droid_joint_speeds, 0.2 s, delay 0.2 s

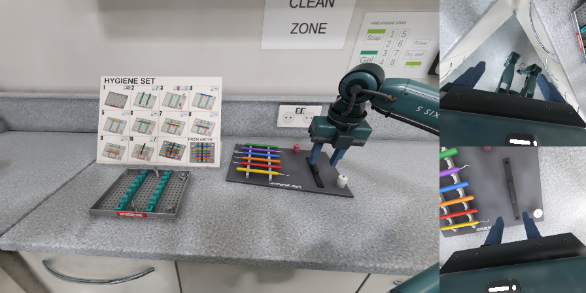R joints 138 80 -119 110 -87 98 -122, 406 -426 964, 20 -11 -97, -50 -87 -1, 40. L joints 154 60 -116 122 -49 100 -104, 299 245 1045, 1 0 -100, 30 -96 0, 110. Torso joints 262. Base. Head -19 28. Camera 115 -30 1219, 83 -29 -47, -33 -94 0

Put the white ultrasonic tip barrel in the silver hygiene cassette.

[-0.02, 0.16, 0.05, -0.05, -0.12, 0.02, -0.18, 0.63, 0.00, 0.00, 0.00, 0.00, 0.00, 0.00, 0.00, 0.00, 0.000, 0.000, 0.000, 0.00, 0.00, 0.00]
